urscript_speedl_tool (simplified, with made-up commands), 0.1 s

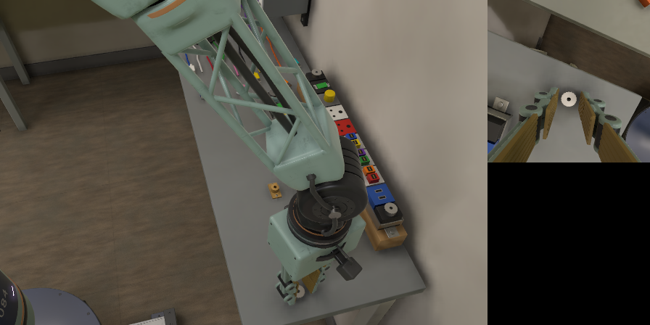R 113 782 326, 0 100 0, -87 0 -49, 35. Base. Camera 817, 1 78 62, 100 -1 0

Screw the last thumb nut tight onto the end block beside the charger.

speedl(in_tool([0.001, -0.001, 0.012, 0.00, 0.00, 0.00]), a=5)
rq_move(204)
set_base([0.000, 0.000, 0.00])
